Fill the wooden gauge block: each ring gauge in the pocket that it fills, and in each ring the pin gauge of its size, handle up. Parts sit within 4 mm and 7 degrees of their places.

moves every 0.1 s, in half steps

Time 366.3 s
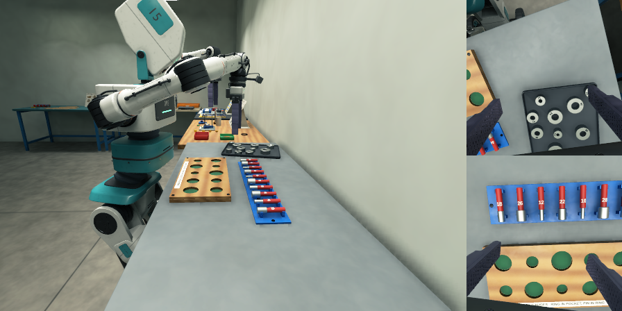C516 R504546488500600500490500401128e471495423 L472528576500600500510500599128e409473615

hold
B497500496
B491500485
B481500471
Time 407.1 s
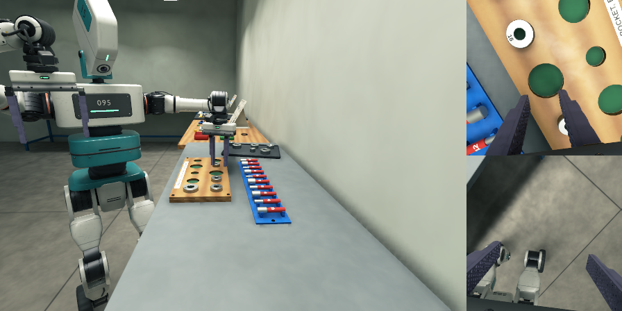C516 R379539406500600500419500441128e307491399 L488581483500600500403500524044e482526557

L543500597
L543500597
L545500599
L545500599
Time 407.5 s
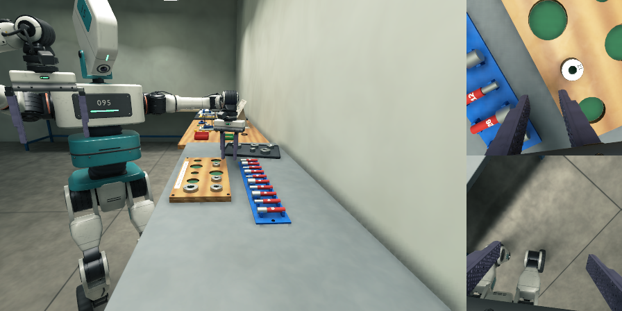C516 R379539406500600500419500441128e307491399 L497581504500600500403500524044e475524576

L545500599
L545500599
L545500599
L545500599
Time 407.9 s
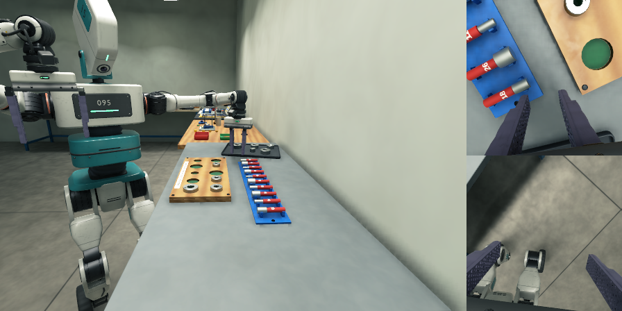C516 R379539406500600500419500441128e307491399 L507581526500600500403500524044e467521589

L545500599e467496539
L545500599e471498531
L543500597e474498526
L543500600e478496521
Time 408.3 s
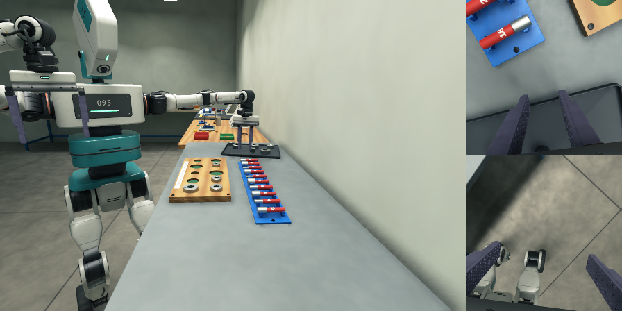C516 R380539406500600500419500441128e307491399 L517581548499600500403499524044e460520596

L545500599e482496516
L544502594e491500509
L539504588
L530510565
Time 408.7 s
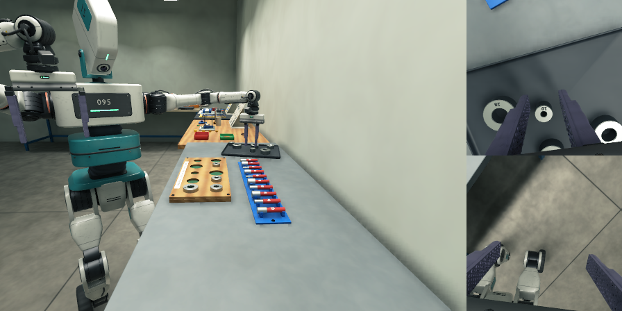C516 R380539406500600500419500441128e307491398 L526581568499600500403499524044e458520598

L519514540
L510510517
hold
hold
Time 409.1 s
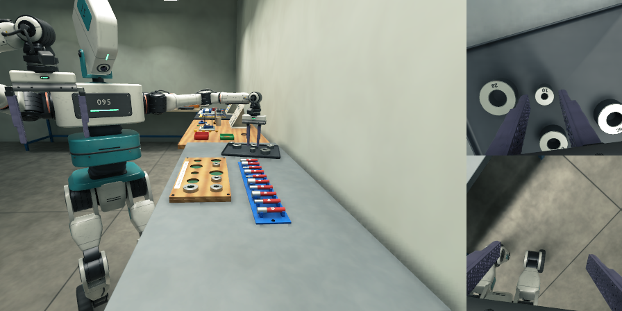C516 R379539406500600500419500441128e307491398 L529583574500600500403500524044e458519598

hold
L500512500
L500526500
L499526498
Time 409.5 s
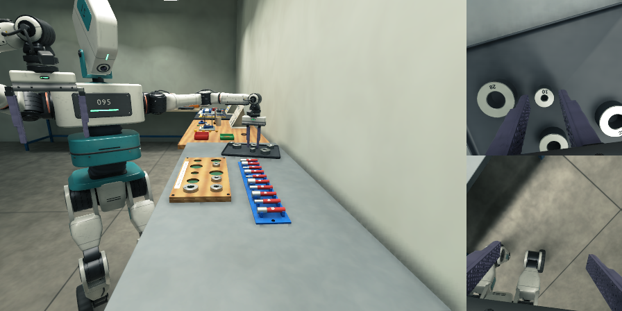C516 R379539406500600500419500441128e307491398 L529586574500600500403500524044e458519598

L499520498
L500510500
L501504502
hold
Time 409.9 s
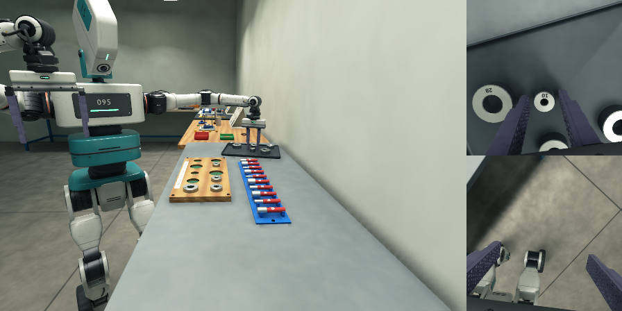C516 R379539406500600500419500441128e307491398 L529589574500600500403500524044e458519598

L500500500500500500478
hold
hold
hold
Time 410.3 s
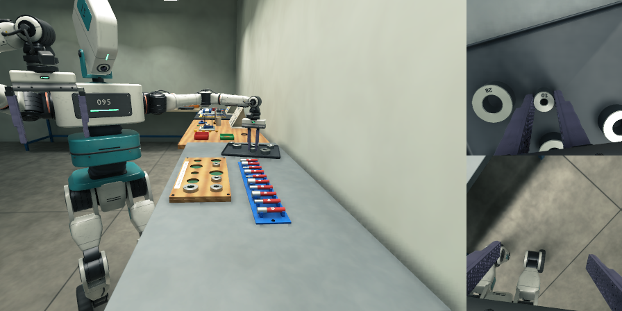C516 R379539406500600500419500441128e307491398 L529589574500600500403500524030e458519598

hold
hold
L499496498
L498478497
L492458489
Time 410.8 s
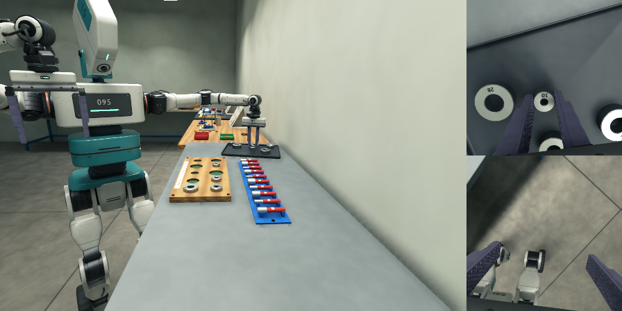C516 R380539406500600500419500441128e307491398 L528586573500600500403500524030e458519598

L477450465
L461452439
L448466422e492502506
L441482412e498504501
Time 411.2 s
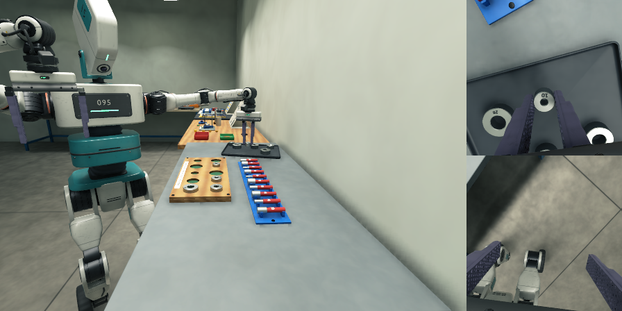C516 R379539406500600500419500441128e307491399 L519577559501600501403501524030e456519599

L439494409e505506496
L439498406e510506493
L439500406
L439500406
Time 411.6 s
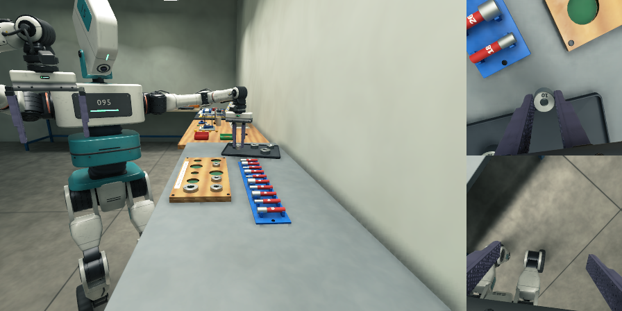C516 R380539406500600500419500441128e307491399 L506577539500600501403500524030e458520598

L439500406
L437500407
L439500409
L440500407
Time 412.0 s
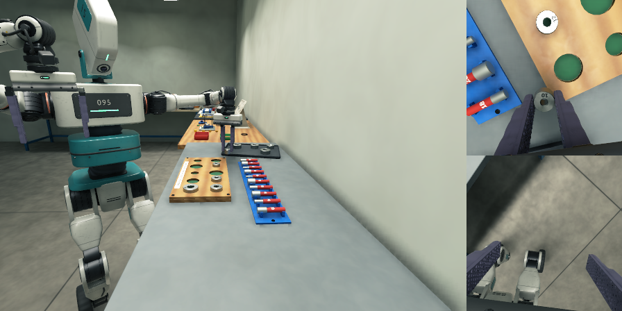C516 R379539406500600500419500441128e307491399 L492577519500600501403500524030e466521590

L440500407
L439500409
L439500409
L439500409
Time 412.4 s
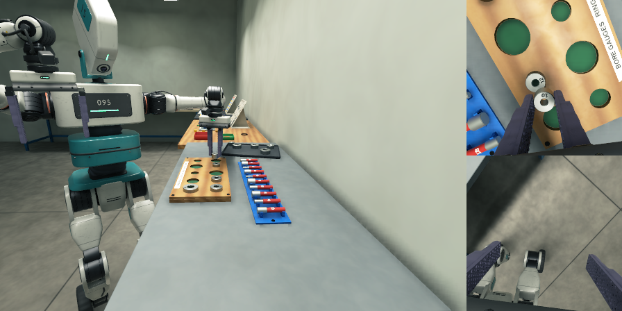C516 R379539406500600500419500441128e307491399 L479577499500600501403500524030e476524575

L440500407
L440500407e533504402
L441506412e523502402
L447512420
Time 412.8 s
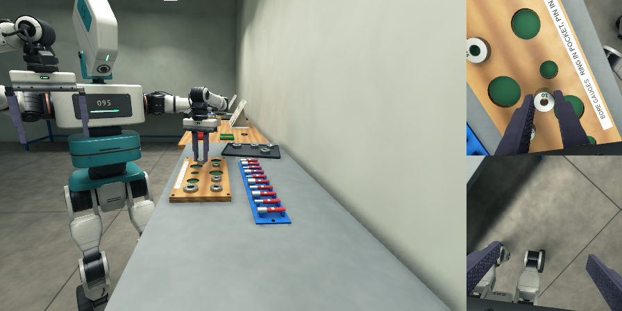C516 R380539406500600500419500441128e307492399 L466578479500600501403500524030e483526553

L463522445
L483528473
L493520490
L499506498
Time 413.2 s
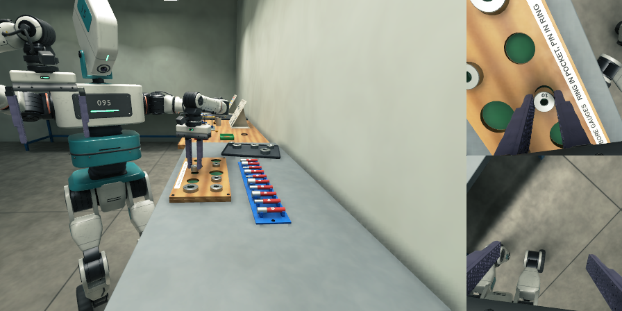C516 R380539406500600500419500441128e307491399 L462582474500600500403500524030e484528544

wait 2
L500500500
L500504500
L500508500
L501510502
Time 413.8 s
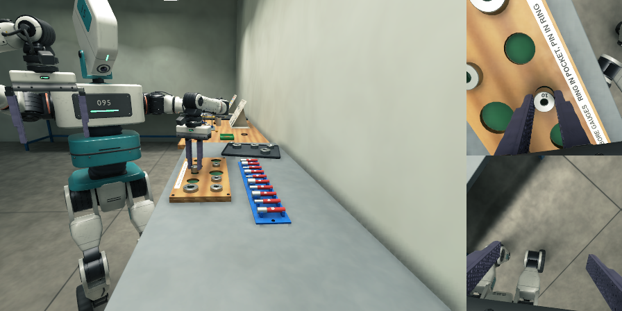C516 R379539406500600500419500441128e307491399 L462583474500600500403500524030e484528544

L501510502
L498510501
L498510501
L500510500
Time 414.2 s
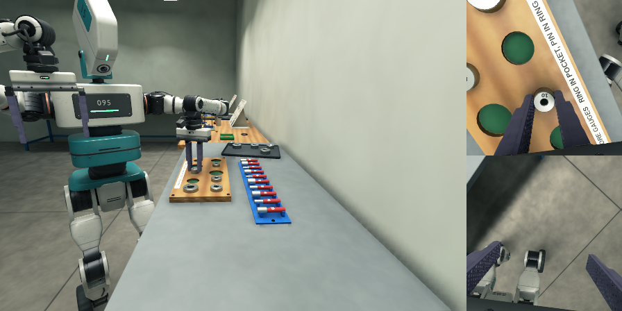C516 R379539406500600500419500441128e307491399 L462586474500600500403500524030e484529545

L502508499
hold
L500502500
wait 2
L500502500500500500510
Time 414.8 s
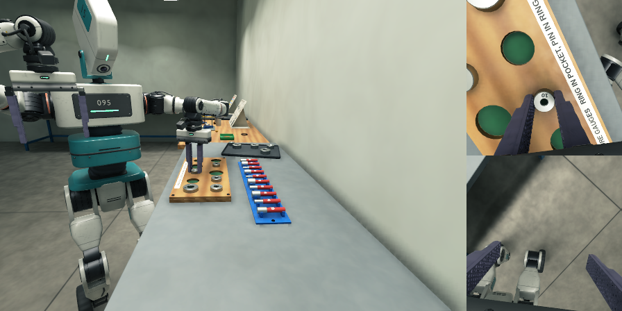C516 R379539406500600500419500441128e307491399 L462587474500600500403500524030e484530545

hold
hold
hold
L500490500
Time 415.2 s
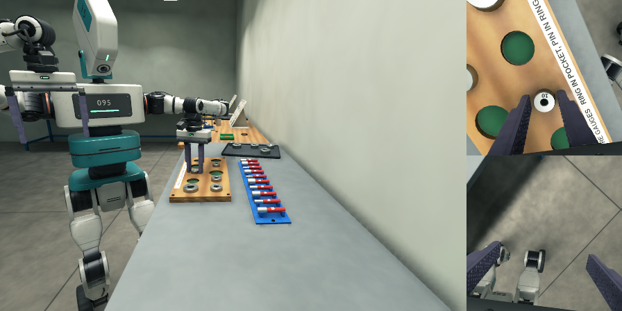C516 R379539406500600500419500441128e307491399 L462587474500600500403500524040e484530545

L501474502
L513468515
L533476538
L550486555
